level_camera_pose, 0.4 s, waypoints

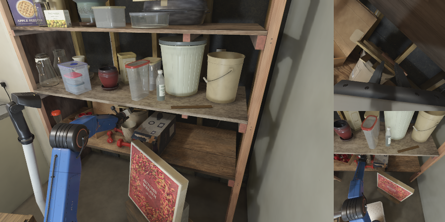R -299 704 1380, 24 12 96, 84 -53 -14, 37. Camera 1567, -1 47 88, 100 1 0
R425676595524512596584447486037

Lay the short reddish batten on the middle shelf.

R438677591538511592553416488027
